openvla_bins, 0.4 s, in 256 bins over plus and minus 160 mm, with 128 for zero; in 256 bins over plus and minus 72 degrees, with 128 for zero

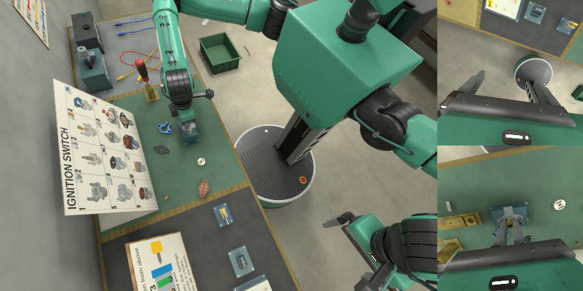R -121 -86 803, -3 44 90, 39 83 -39, 14. L 281 226 467, -3 44 90, -49 -79 37, 110. Base. Camera 765, 3 -44 -90

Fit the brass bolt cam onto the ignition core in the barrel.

128 131 134 128 128 128 24 128 128 128 128 128 128 255 128 128 128
